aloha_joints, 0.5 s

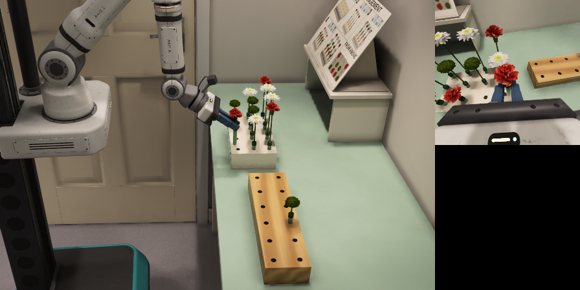R joints 7 37 141 2 -54 -1, 562 -72 959, 82 -14 -56, -16 -99 1, 13. Torso joints 582. Base. Camera 346 -1439 1750, 10 84 -53, 99 -11 2
[0.129, 0.637, 2.461, 0.041, -0.934, -0.012, 0.12, 0.582, 0.000, 0.000, 0.000]

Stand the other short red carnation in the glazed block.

[-0.087, 0.696, 2.402, 0.259, -0.938, -0.022, 0.00, 0.582, 0.000, 0.000, 0.000]
